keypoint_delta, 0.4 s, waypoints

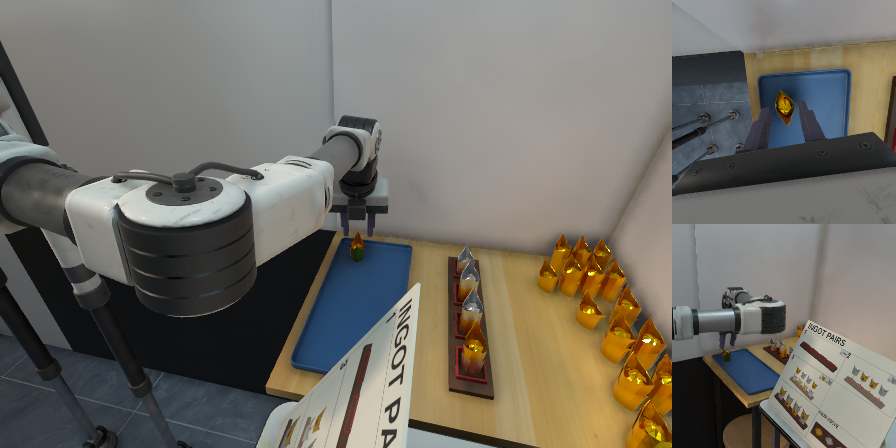R 36 407 636, 3 95 30, 100 0 -9, 37. Base. Camera 1233, -1 53 85, 100 2 0

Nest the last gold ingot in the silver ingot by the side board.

R499546503499500499499500499 B500500500
